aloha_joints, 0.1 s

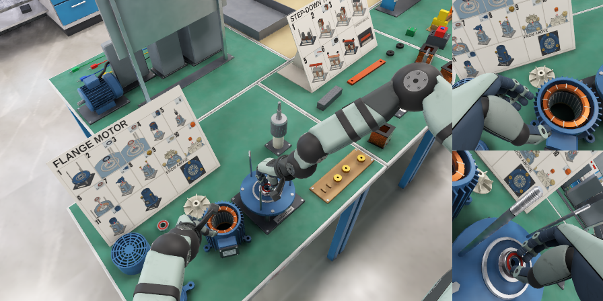R joints 109 15 50 96 46 22 -11, 565 -82 87, 0 2 -100, 100 0 0, 15, tips 12 25 105, 20 53 105, 6 54 105, -8 34 56. L joints 103 47 67 101 41 6 -12, 555 143 139, -11 -55 -83, -95 -18 25, 43, tips 13 -11 104, 18 -67 105, 3 -67 105, -10 -69 102. Torso joints 745. Base. Camera 179 297 902, 53 -35 -77, -64 -76 -10
[1.801, 0.818, 1.168, 1.761, 0.719, 0.100, -0.204, 0.54, 0.013, -0.011, 0.104, 0.018, -0.067, 0.105, 0.003, -0.067, 0.105, -0.010, -0.069, 0.102, 1.899, 0.264, 0.877, 1.675, 0.805, 0.376, -0.189, 0.19, 0.012, 0.025, 0.105, 0.020, 0.053, 0.105, 0.006, 0.054, 0.105, -0.008, 0.034, 0.056, 0.745, 0.000, 0.000, 0.000]

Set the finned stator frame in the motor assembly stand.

[1.801, 0.819, 1.168, 1.761, 0.719, 0.101, -0.204, 0.54, 0.013, -0.011, 0.104, 0.018, -0.067, 0.106, 0.003, -0.067, 0.105, -0.010, -0.069, 0.102, 1.914, 0.265, 0.882, 1.683, 0.816, 0.367, -0.182, 0.19, 0.013, 0.025, 0.105, 0.020, 0.053, 0.105, 0.006, 0.053, 0.105, -0.008, 0.034, 0.056, 0.745, 0.000, 0.000, 0.000]
